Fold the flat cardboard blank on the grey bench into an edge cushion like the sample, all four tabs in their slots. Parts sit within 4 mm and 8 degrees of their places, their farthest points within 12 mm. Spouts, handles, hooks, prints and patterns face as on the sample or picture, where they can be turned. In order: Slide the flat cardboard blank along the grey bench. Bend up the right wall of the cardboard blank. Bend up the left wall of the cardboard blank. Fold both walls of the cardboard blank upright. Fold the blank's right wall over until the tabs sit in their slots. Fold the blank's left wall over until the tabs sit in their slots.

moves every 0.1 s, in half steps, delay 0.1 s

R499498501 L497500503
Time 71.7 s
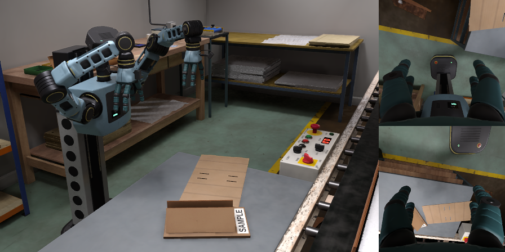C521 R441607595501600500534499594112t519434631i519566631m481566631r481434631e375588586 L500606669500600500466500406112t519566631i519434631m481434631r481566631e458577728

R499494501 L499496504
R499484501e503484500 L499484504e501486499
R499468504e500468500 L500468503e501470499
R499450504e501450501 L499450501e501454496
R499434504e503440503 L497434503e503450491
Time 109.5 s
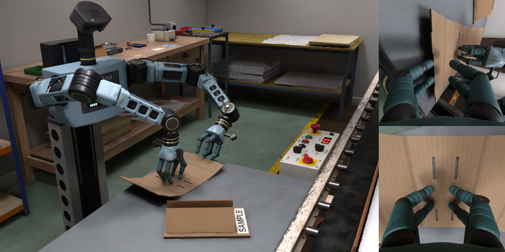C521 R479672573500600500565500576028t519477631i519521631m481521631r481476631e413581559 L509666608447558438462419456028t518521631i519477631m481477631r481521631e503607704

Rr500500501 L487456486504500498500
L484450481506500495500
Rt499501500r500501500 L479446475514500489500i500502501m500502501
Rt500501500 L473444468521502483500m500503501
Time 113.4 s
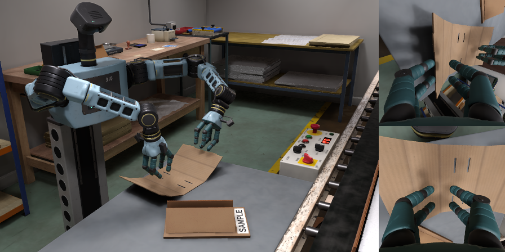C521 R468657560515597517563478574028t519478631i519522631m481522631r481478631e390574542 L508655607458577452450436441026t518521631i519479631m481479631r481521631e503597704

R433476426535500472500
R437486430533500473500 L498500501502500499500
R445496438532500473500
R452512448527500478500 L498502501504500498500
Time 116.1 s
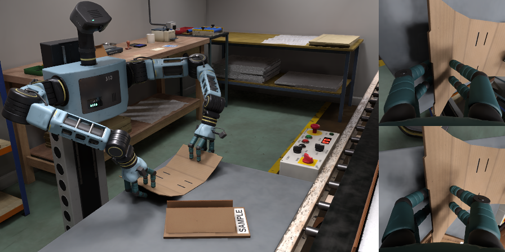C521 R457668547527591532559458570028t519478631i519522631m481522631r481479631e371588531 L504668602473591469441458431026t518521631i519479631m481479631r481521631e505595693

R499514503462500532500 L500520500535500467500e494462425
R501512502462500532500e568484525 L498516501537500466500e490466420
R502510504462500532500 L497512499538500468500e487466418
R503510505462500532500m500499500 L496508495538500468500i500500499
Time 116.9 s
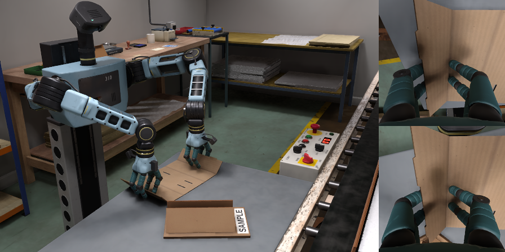C521 R458671548495600494564508576026t519478631i519520630m481520630r481477631e392582540 L503671602505600506435508424027t518520630i519477631m481477631r481520630e502586670

R524500531483500515500t500502500m500502501r500502500 L473500473517500485500t500502501i500503499
R522500532486500513500r500503500 L473500471514500489500t501502501m500504500r500502501
R522498532489500510500i500503501m500503501 L472500474512500492500t501503501i500504500
R521498530492500506500m500503502 L473500476508500494500i500504500m500504500r500503501
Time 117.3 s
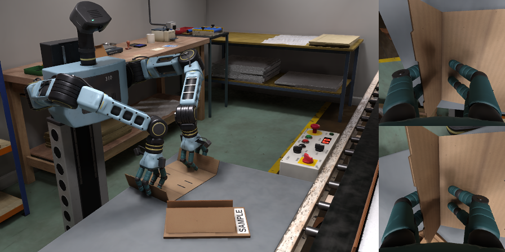C521 R462671552487598484563521575026t519477631i519519631m481519630r481476631e402581547 L500671598514598515437520425028t519520631i519476631m481477631r481520631e498584659

R518500529t500504500i500504501m500504501r500504499 L476500478i500505500
R517500525m500504502r500506499 L479500479m500506499
R511500519t500507499i500504501r500508498 L484500486t499503500i500508499m500508498
Ri500505501m500505501 Li500509498
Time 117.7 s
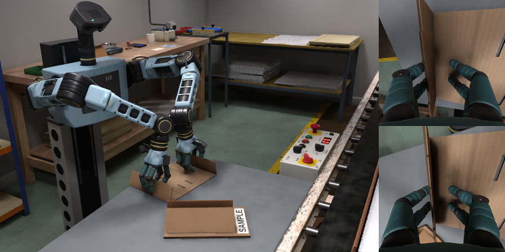C521 R464670555485597481563525574030t519475632i519520631m481520631r481474632e406582551 L497671595516597518438524426031t519521631i519474632m481474632r481521631e495585654

Rt500508498r500509498 Li500510498m500510497
Rt500509498i500504501r500510498 Li500510498r500503501
Rm500505501r500510498 Li500510498m500510498
Rt500509498m500505501r500510498 Lm500510498
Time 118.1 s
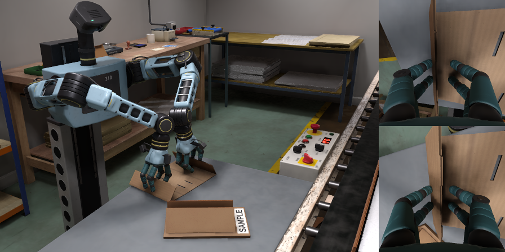C521 R465670555485597481563525574029t519476632i519521631m481521631r481476632e407582551 L497670594516597518438525426030t518523631i519476632m481476631r481521631e494585653

Li500510497m500510497
Ri500504501r500510497 Lr500504500
Rt500508497m500505501 Lt500500501
hold
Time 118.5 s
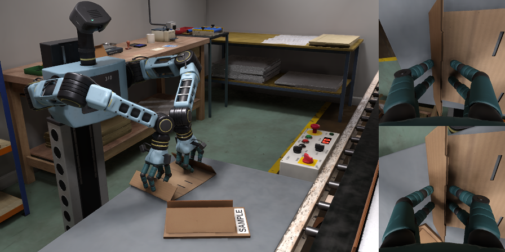C521 R465670555485597481563525574027t519478632i519521631m481521631r481478632e407582551 L497670594516597518438524426028t518523631i519478631m481478631r481521631e494585653

Rm500506501 Lm500509498
Ri500505502 Lr500503501
Lr500502501
hold
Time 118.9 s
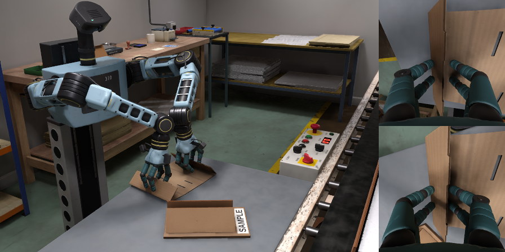C521 R465670555485597481563525574026t519479631i519521631m481522631r481479631e407582551 L497670594516597518438524426027t518522632i519479631m481478631r481523631e494585653

R501506506t500506498i500505501
R493506499509500496500 L501504506495502507500t501500500r500501501
R483508488516500488500m500504501 L507506514486502513500
R473508477526500481500t500505499m500503501 L517506525477502522500
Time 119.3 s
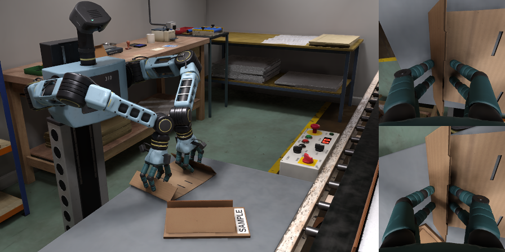C521 R464670555486597482563522574026t519480630i519522631m481524631r481480631e406582551 L497670594515597517437522426027t519522632i519479631m481479631r481523631e495585654

R467506469531500476500 L523504533471500527500r500499500
R467494469535500472500t500502500m500499500r500504498 L524492535466500530500t499500499m500505498
R471478472536500469500t500499500i500498499m500497499r500501499 L523478533464500531500i500501499m500502499r500498499
R475458476536500469500t500496501i500496499m500496499r500499500 L520456528466500530500i500499501m500499500
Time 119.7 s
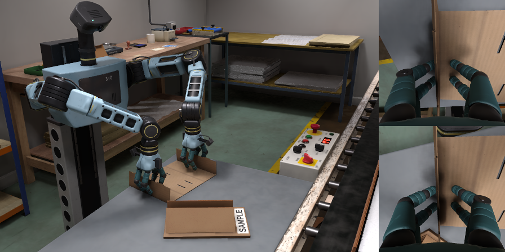C521 R460670551499600498565502576026t519484630i519526632m481526632r481485629e395582542 L500671598501600502435502424021t519522631i519485629m481485629r481523632e501586666

R479440479536500469500t500495501m500496499r500495502 L516438523470500526500i500495501m500495501
R480432483535500472500r500494502 L512420516479500517500i500494502m500493502r500499500
R479430484535500472500 L508412507489500510500e498474537
R472438487533500473500r500497501 L499418485i500497501
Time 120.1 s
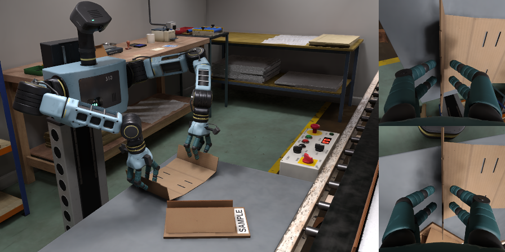C521 R458661548515597517563477574027t519479631i519522631m481522631r481481630e379583534 L503661601489598486436482425025t518522631i519481630m481481630r481522631e504586682

R464450491532500473500 L490432461500500500500
R454468493529500477500 L476456432500500500500i500499500
R451482495525500479500r500499500 L466478412497500504500
R455496495521500483500 L461514406493500508500
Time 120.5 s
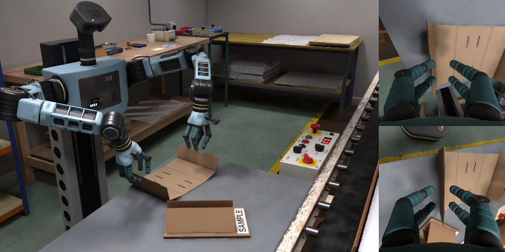C521 R452654547529590533558456568027t519479631i519522631m481522631r481479631e364586531 L501651595488598485436481425027t518522631i519479631m481479631r481522631e503582680

R462504496516500488500 L460546408487500511500
R470510497513500489500 L462574423487500511500
R477512498512500492500 L467588441486500509500
R480514496510500493500 L474588459490500507500
